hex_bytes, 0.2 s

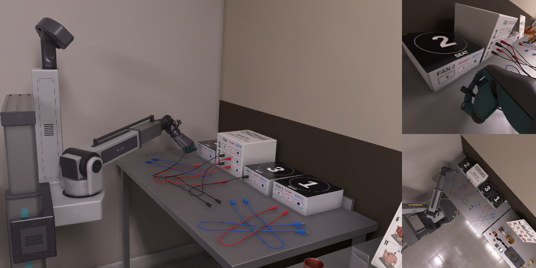R -41 646 2166, 22 90 37, 80 5 -59, 0, tips 18 36 104, 20 59 104, 7 32 69, -8 29 64, -17 31 56. Base. Camera 683, 1 24 97, 100 -3 0

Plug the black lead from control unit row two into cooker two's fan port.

8527ED84075281F967FFF800800800800800800800800800800800800800800800800800800
